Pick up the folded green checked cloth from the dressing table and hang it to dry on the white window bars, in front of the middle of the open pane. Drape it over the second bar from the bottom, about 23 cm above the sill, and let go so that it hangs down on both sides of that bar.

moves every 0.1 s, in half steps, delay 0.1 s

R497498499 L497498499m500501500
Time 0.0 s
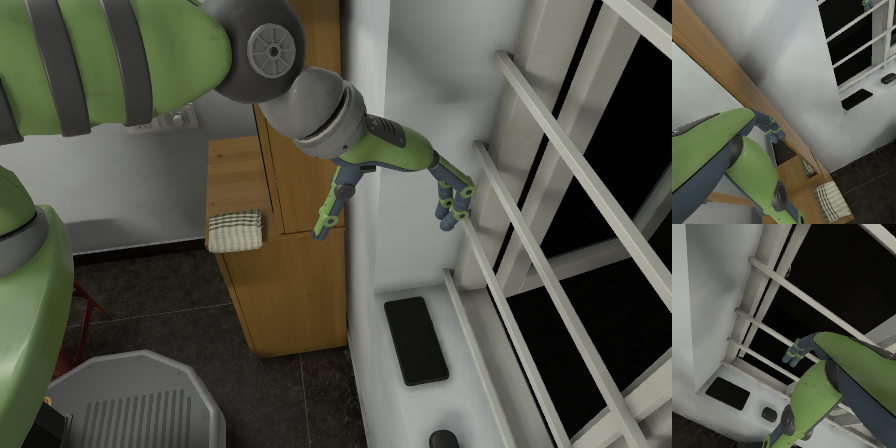C549 R509602334500600500599500515118t515472641i523610644m506610644e401536281 L423603434500600500401500485118t515527641i523390644m506390644e303534426

R497496499 L502510504501502502500t500495502i500506500m500506500
R497492499 L509528509500506504500t500489502i500512500m500512500
R497486499 L520550512500512509500t500489502i500512500m500512500
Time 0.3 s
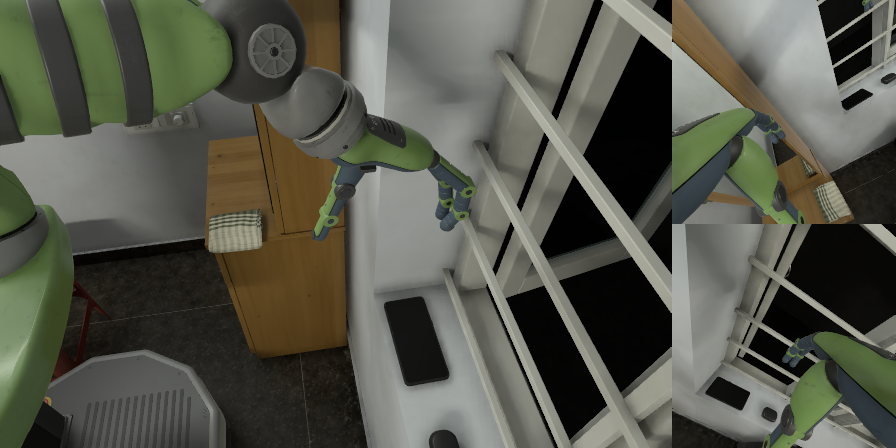C549 R509602334500600500599500515118t515472641i523610644m506610644e401536281 L423603434500600500401500485118t515527641i523391644m506392644e303534426

R497478499 L525568514500520513500t500492503i500512500m500512500
R497470499 L531584511500530518500t500490500i500512500m500512500
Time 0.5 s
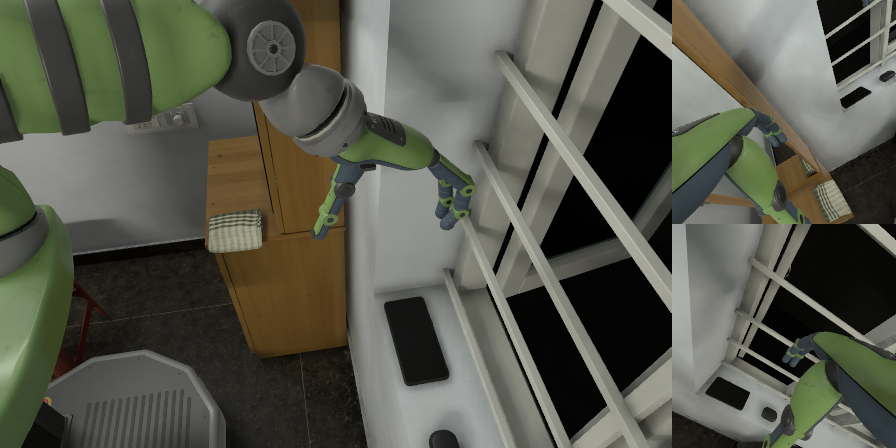C549 R509601334500600500599500515118t515472641i523610644m506610644e401536281 L424606435498600500401498487102t515517643i523401644m506401644e306533428

R497464499 L531596508500538522500t500492499i500512500m500512500
R496462497 L531604506499542523500i500512500m500512500
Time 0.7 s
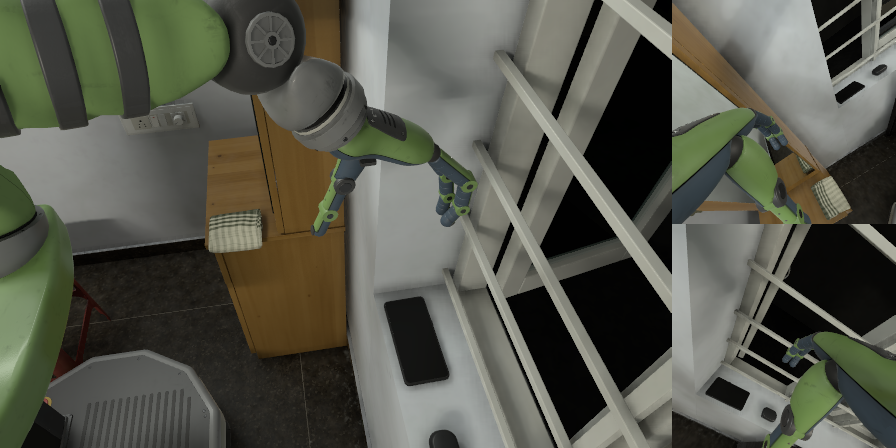C549 R509599334500600500599500515118t515472641i523610644m506610644e401535281 L426612436494600500400494494090t515514645i523408644m506408644e312532430

R496460497 L528606506499544523500t500495500i500512500m500512500
R496460497 L525604505498546522500t500492499i500512500m500512500
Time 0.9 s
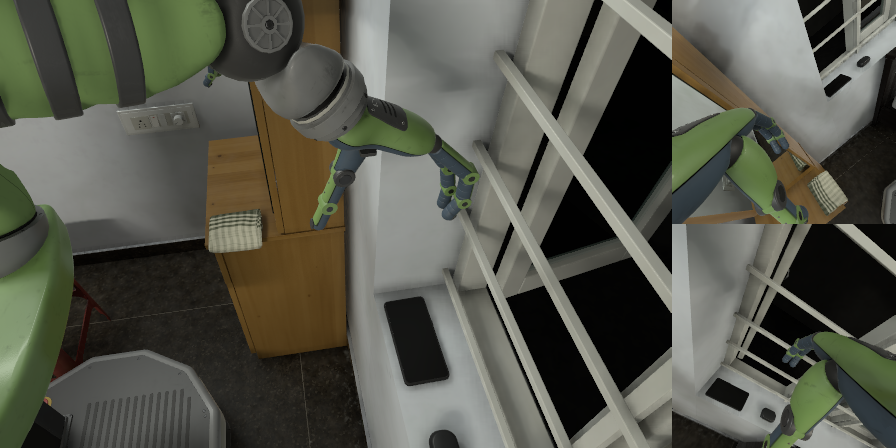C549 R509597334500600500599500515118t515472641i523610644m506610644e401535281 L428620437487599501401487505079t515510646i523416644m506416644e320531434

R497462499 L522604502498546522500t500491500i500505500m500505500
R499468498 L517602502498546517500t500493501i500504500m500504500
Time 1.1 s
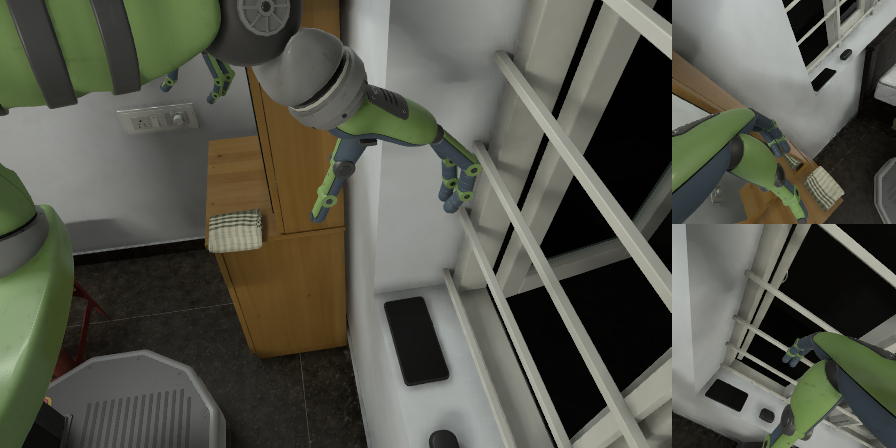C549 R509594334500600500599500515118t515472641i523610644m506610644e401535281 L430628438481598502403481517067t515506644i523424644m506424644e329531436

R499476498 L514602501497546515500t500490501
R497484499 L511602503496546514500t500490501
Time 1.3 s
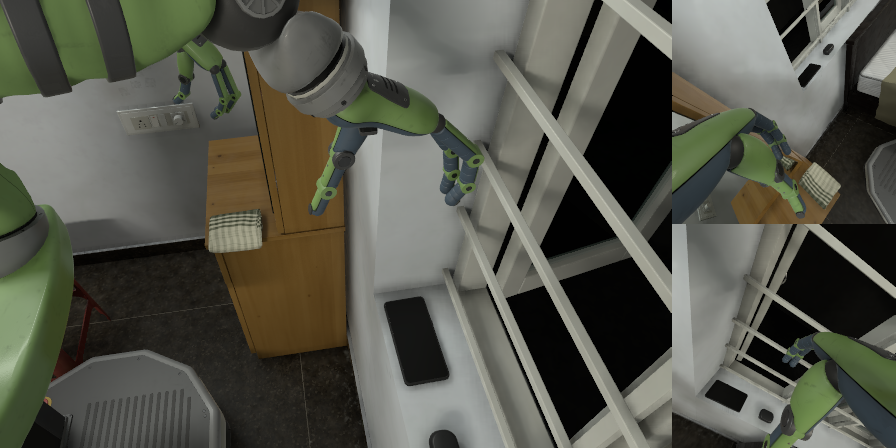C549 R509591334500600500599500515118t515472641i523610644m506610644e401535281 L432636438476597504407476528061t515502645i523426644m506426644e339531437

L508602503495546512500t500497500i500504499m500502499
L507604505496546509500t500486502i499511497m500506498
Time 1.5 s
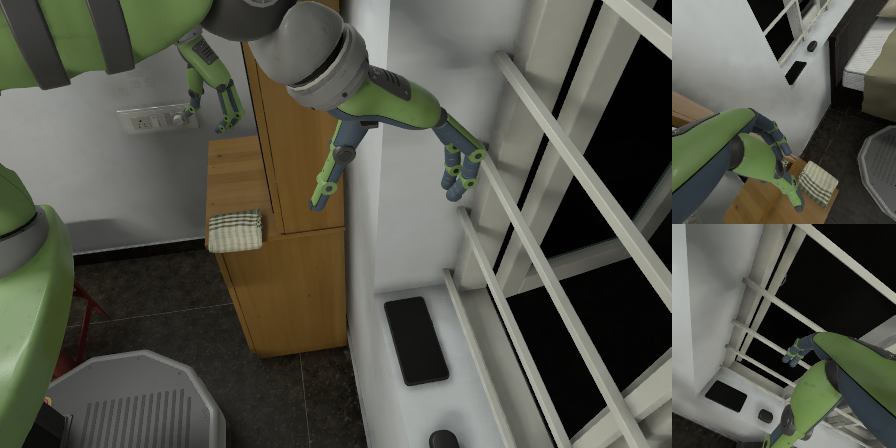C549 R509590334500600500599500515118t515472641i523610644m506610644e401535281 L433644438473596506412473540052t515495646i523428644m506428644e347532438

L505604504494546506500t500498500i500501500m500501500
L501606506493546504500t500488502i500503500m500502500
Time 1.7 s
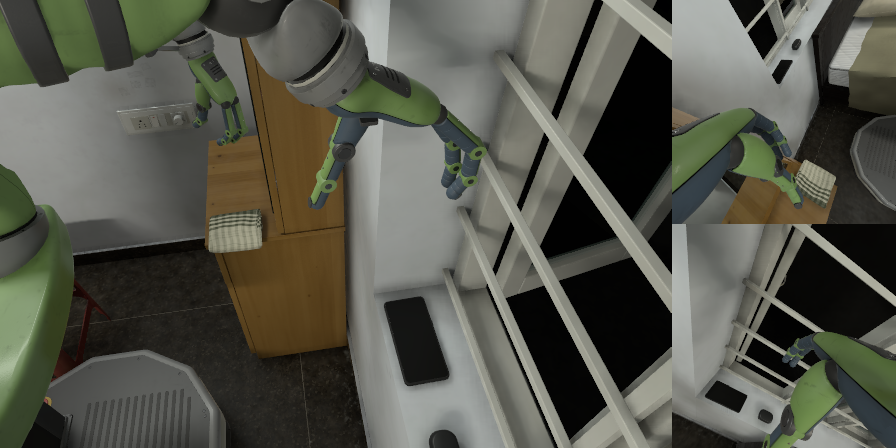C549 R509589334500600500599500515118t515472641i523610644m506610644e400535281 L433652439471595508419471550046t515492646i523432643m506430643e355534440

R498498496 L497608508491546500500t500504499i501493502m500496501
L494610510492548497500
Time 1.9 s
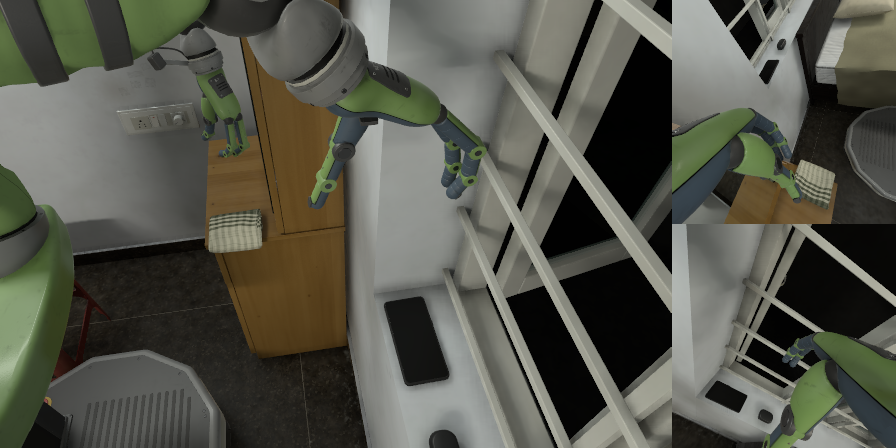C549 R509589334500600500599500515118t515472641i523610644m506610644e400535281 L434660439471595510426471560041t515487647i523433643m506430643e363536442

L492610511490548494500
L490612512489548492500
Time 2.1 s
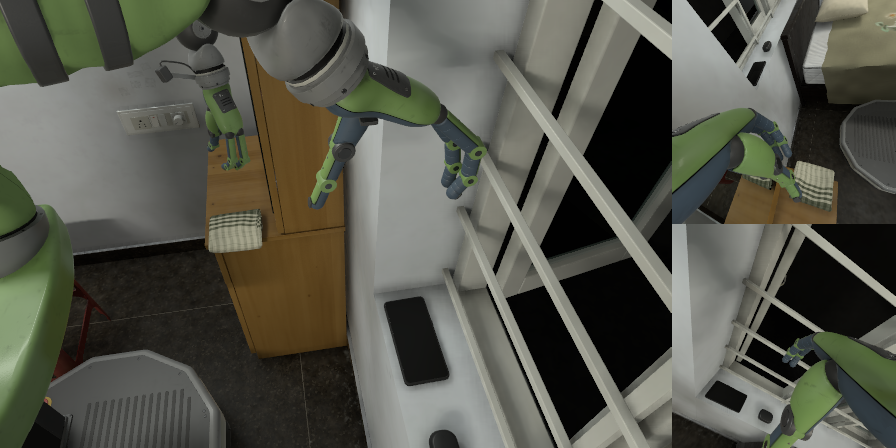C549 R509589334500600500599500515118t515472641i523610644m506610644e400535281 L434668440472595512434472570045t515489647i523429644m506428643e369540445

L487612514487546489500
L483614516486546487500
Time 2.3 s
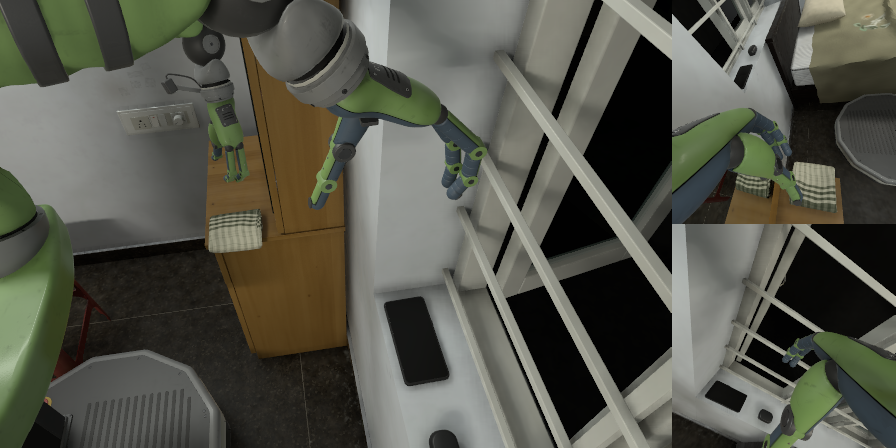C549 R509589334500600500599500515118t515472641i523610644m506610644e400535281 L433677441475596513443475578048t515490646i524428644m506428643e375545449

L482614517484546483500
L481616519483546482500
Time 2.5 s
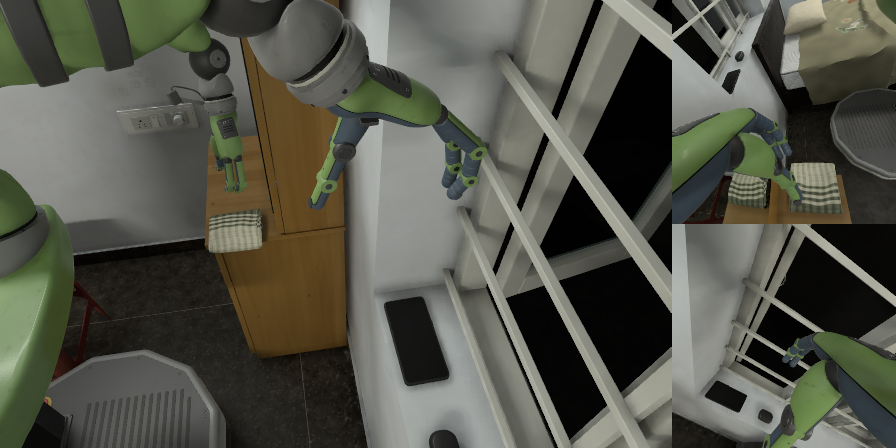C549 R509589334500600500599500515118t515472641i523610644m506610644e400535281 L432686442479597512452479585048t515490646i524428644m506427643e379550454

L479618520483546480500
L478618518482542478500
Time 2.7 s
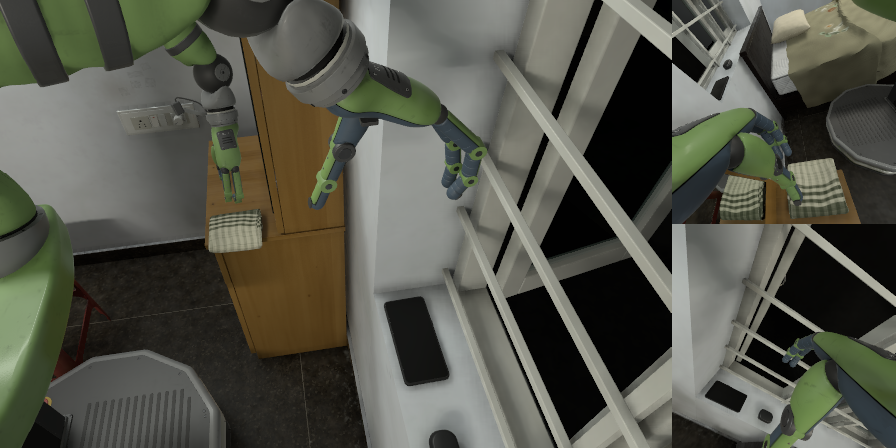C549 R509589334500600500599500515118t515472641i523610644m506610644e400535281 L431695444485598510462485591048t515490646i524428644m506427643e382557460

L480612517483536480500
L482598514486528482500
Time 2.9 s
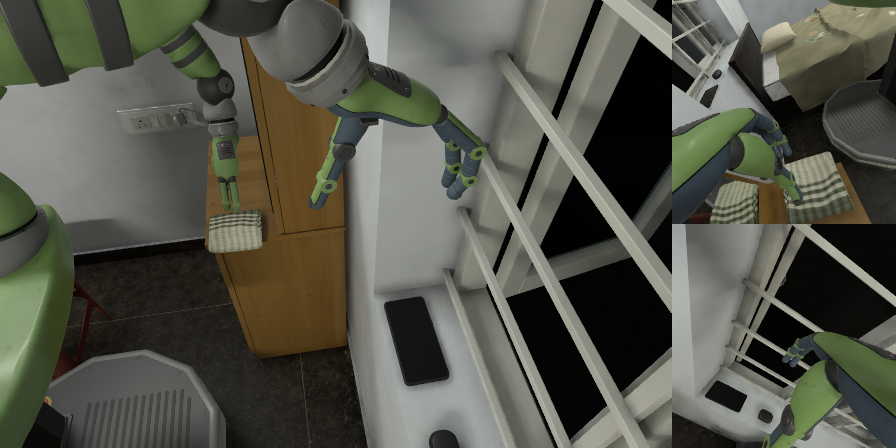C549 R509589334500600500599500515118t515472641i523610644m506610644e400535281 L430704445491599507473491596048t515490646i524428644m506427643e384565467

L487584509489518488500
L491560505494512492500e511558530
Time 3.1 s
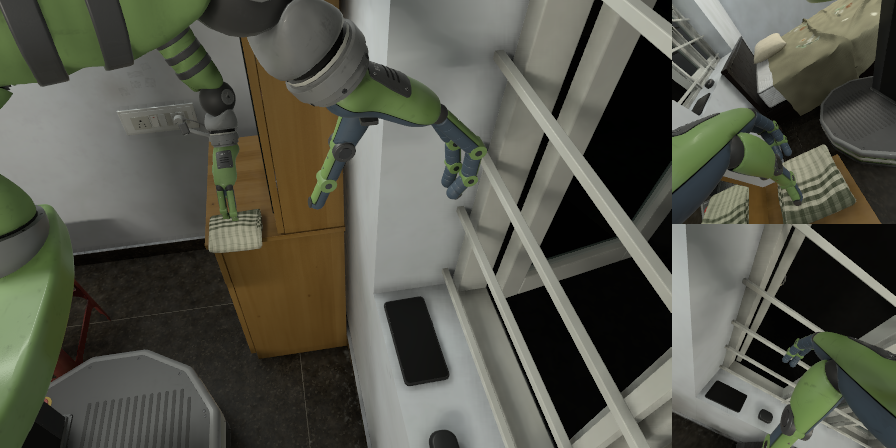C549 R509589334500600500599500515118t515472641i523610644m506610644e400535281 L429713447496600503481497598048t515490646i524428644m506427643e384573474

hold
L497514499
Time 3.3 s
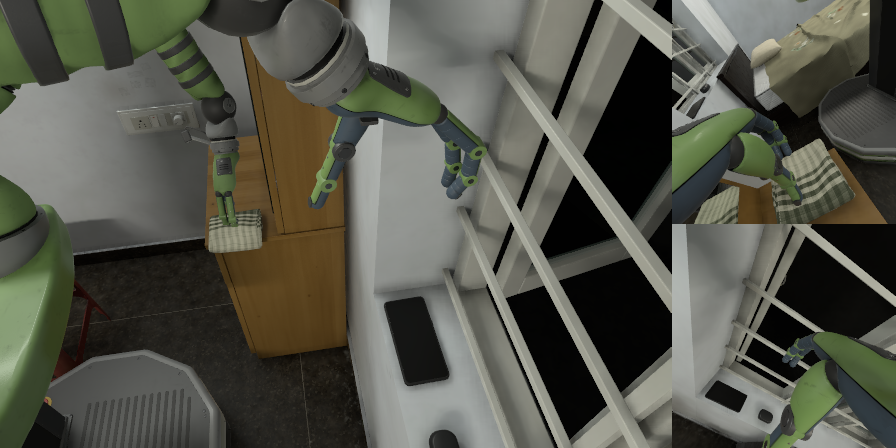C549 R509589334500600500599500515118t515472641i523610644m506610644e400535281 L429718447499600500485500599048t515490646i524428644m506427643e384579477

hold
hold
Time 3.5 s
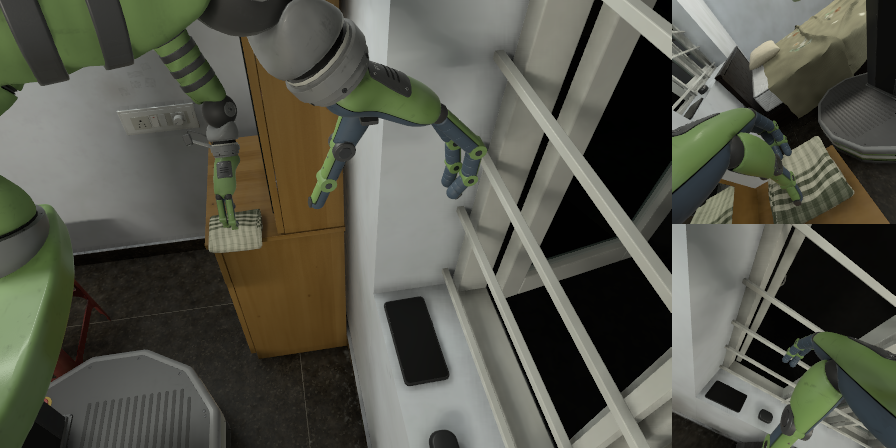C549 R509589334500600500599500515118t515472641i523610644m506610644e400535281 L429720447500600500486500599048t515490646i524428644m506427643e385581477

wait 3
R495498496 L498496496
R495496496
hold
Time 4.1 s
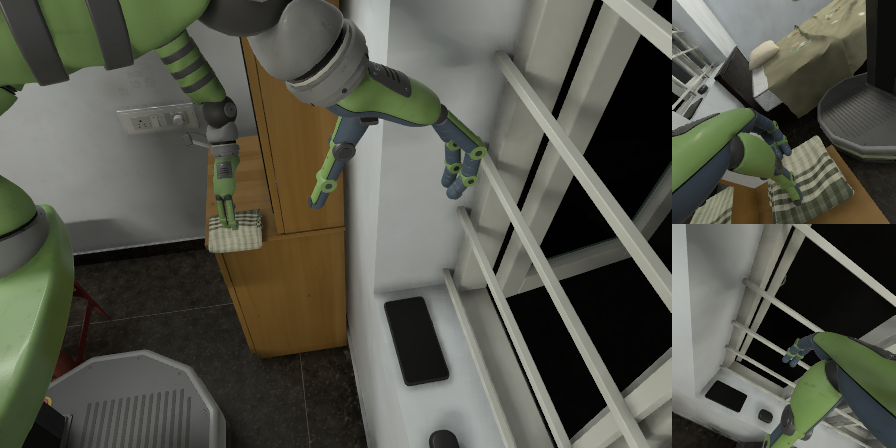C549 R509589334500600500599500515118t515472641i523610644m506610644e400535281 L429720447500600500486500599048t515490646i524428644m506427643e385581477

hold
hold
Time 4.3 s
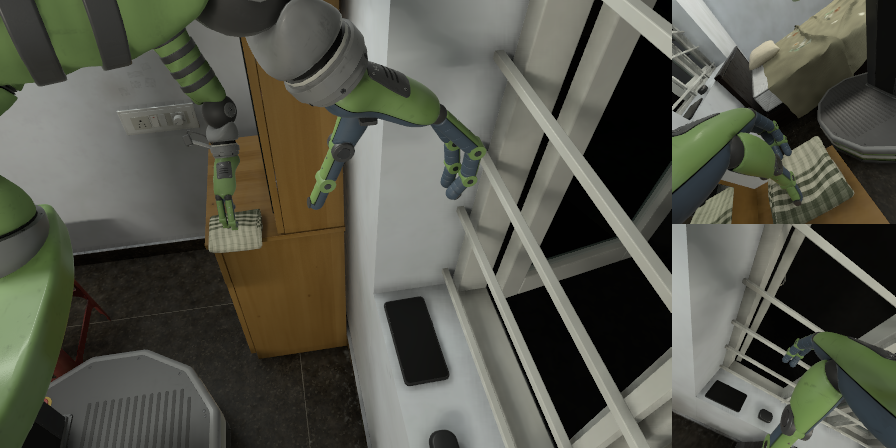C549 R509589334500600500599500515118t515472641i523610644m506610644e400535281 L428720447500600500486500599048t515490646i524428644m506427643e385581477

L497500499
L497516499
L499534498
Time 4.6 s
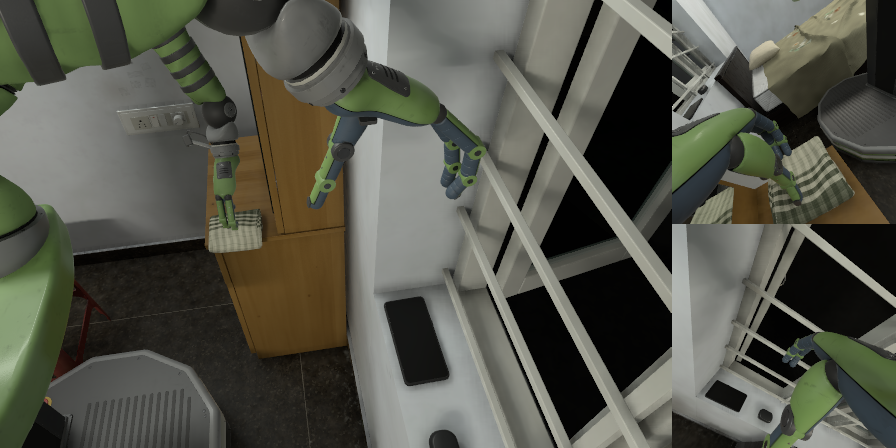C549 R509589334500600500599500515118t515472641i523610644m506610644e400535281 L428720447500600500486500599048t515490646i524428644m506427643e385581477

L499546498
L500546500
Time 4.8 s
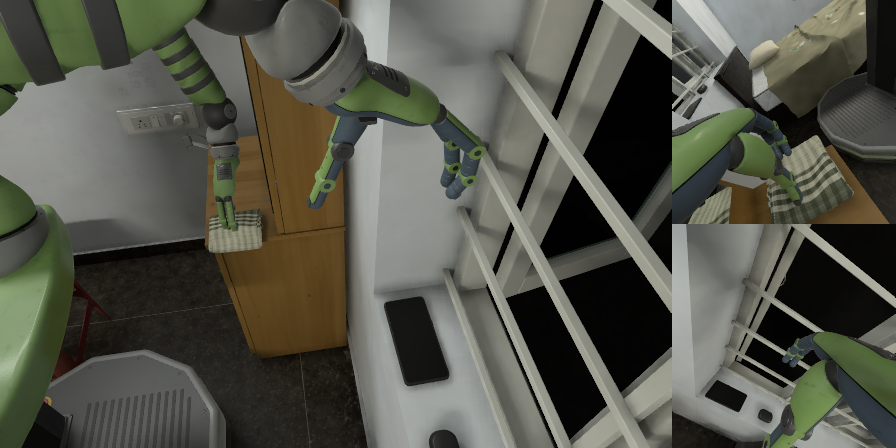C549 R509589334500600500599500515118t515472641i523610644m506610644e400535281 L428722447500600500486500599048t515490646i524428644m506427643e386582478

L499538498
L499528498
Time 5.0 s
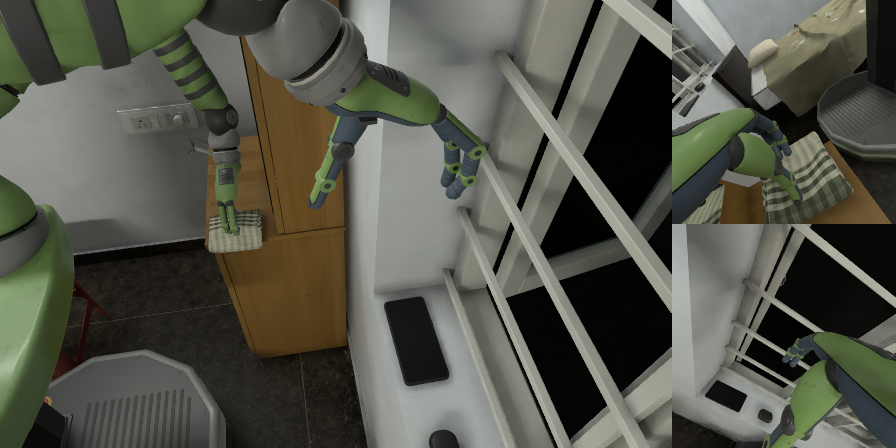C549 R509589334500600500599500515118t515472641i523610644m506610644e400535281 L428726447500600500486500599048t515490646i524428644m506427643e387586479

L499518498
hold
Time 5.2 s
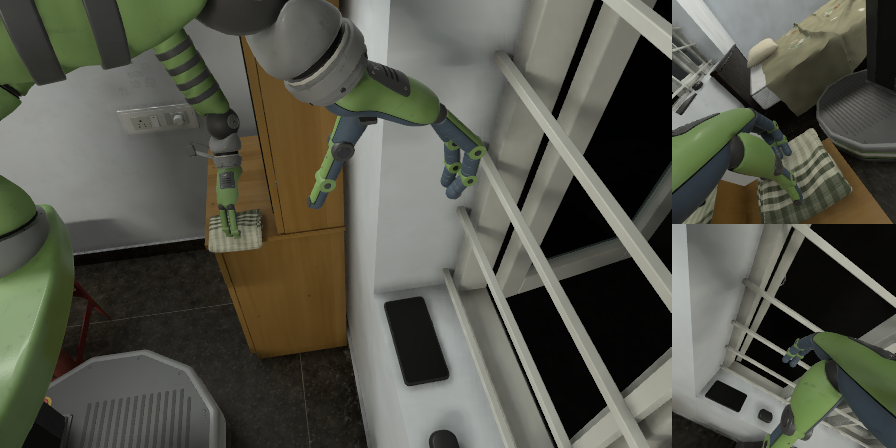C549 R509589334500600500599500515118t515472641i523610644m506610644e400535281 L429729447500600500486500599048t515490646i524428644m506427643e388588480

hold
hold
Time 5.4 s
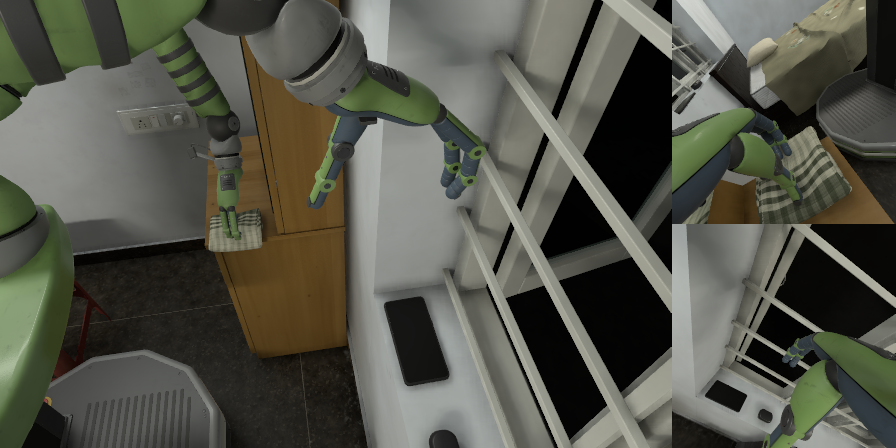C549 R509589334500600500599500515118t515472641i523610644m506610644e400535281 L429730447500600500486500599048t515491646i524428644m506427643e388589480

hold
Lt500498500i500503500m500501500
Lt500495500i500506499m500505500
hold
